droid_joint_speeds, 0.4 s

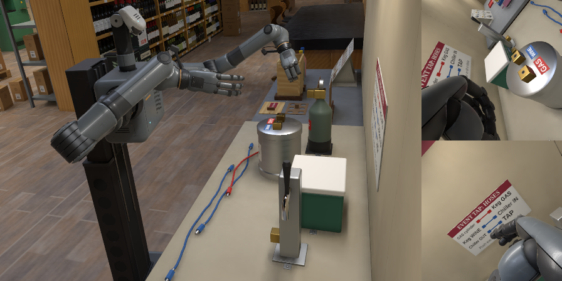R joints -9 91 46 144 -108 51 -43, 436 -124 513, 53 82 -23, 82 -56 -13, 96, tips 17 -13 122, 29 106 123, 6 107 125, -18 107 121. L joints 52 55 -11 78 91 -90 -68, 669 325 353, 35 0 -94, -10 99 -4, 0, tips 19 -38 104, 24 -50 104, 6 -38 103, -13 -40 59. Torso joints 681. Base. Camera 611 -1353 872, -18 89 -42, 98 16 -9

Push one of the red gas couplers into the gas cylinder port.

[0.00, -0.01, 0.00, 0.00, 0.00, 0.00, -0.01, 0.00, 0.000, 0.000, 0.000, 0.000, 0.000, 0.000, 0.000, 0.000, 0.000, 0.000, 0.000, 0.000, -0.12, -0.04, 0.01, -0.26, -0.04, 0.10, -0.38, 1.00, 0.000, 0.000, 0.000, 0.000, 0.000, 0.000, 0.000, 0.000, 0.000, 0.000, 0.000, 0.000, 0.000, 0.000, 0.000, 0.000]
